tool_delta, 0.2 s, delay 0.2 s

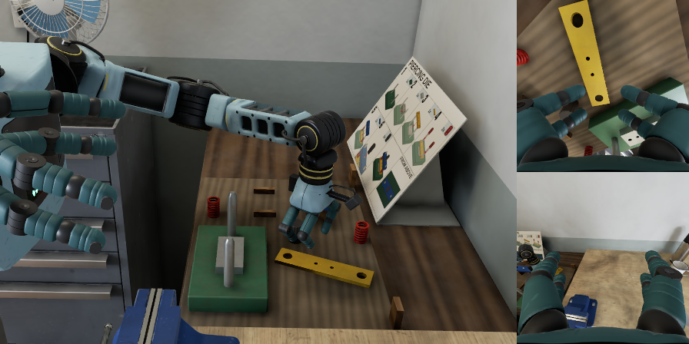R -115 205 371, 94 29 17, 16 4 -99, 112, tips 19 -66 131, 19 66 131, -19 66 131, -19 -66 131. L 115 618 860, -1 100 0, -56 -1 -83, 41, tips 19 28 113, 19 -28 113, -19 -29 114, -19 29 113. Base. Camera 704, 2 48 87, 100 -3 0

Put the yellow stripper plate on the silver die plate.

R500500500500500500500 L526476526501501474490t500497498i500503499m500504498r500497498 B500500500
